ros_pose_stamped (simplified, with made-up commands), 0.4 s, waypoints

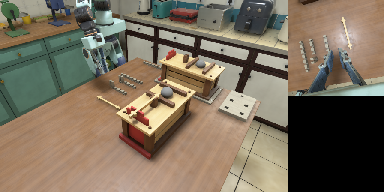R 507 -428 157, 30 2 -95, 4 -100 -1, 20. Base. Camera 1223 -959 625, -51 62 -60, 77 64 0
pose: {position: {x: 0.5069, y: -0.4283, z: 0.1571}, orientation: {x: -0.988, y: -0.018, z: -0.151, w: 0.009}}
gripper: {position: 0.0201}
base: {forward: 0.0000, left: 0.0000, turn_left: 0.000}

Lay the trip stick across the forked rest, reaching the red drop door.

pose: {position: {x: 0.5678, y: -0.4945, z: 0.0536}, orientation: {x: -0.987, y: -0.020, z: -0.157, w: 0.004}}
base: {forward: 0.0000, left: 0.0003, turn_left: 0.000}
